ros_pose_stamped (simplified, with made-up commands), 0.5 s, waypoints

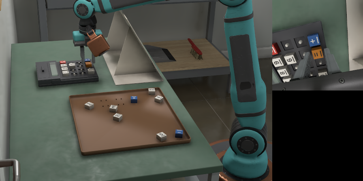R 649 -306 51, 0 0 -100, -100 -4 0, 31. Base. Camera 821 1364 791, -19 -86 -46, -98 21 2
pose: {position: {x: 0.6485, y: -0.3064, z: 0.0509}, orientation: {x: 0.721, y: -0.693, z: 0.001, w: 0.001}}
gripper: {position: 0.0309}
base: {forward: 0.0000, left: 0.0000, turn_left: 0.000}

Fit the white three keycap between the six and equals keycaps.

pose: {position: {x: 0.6404, y: -0.2474, z: 0.1012}, orientation: {x: 0.693, y: -0.721, z: -0.001, w: 0.001}}
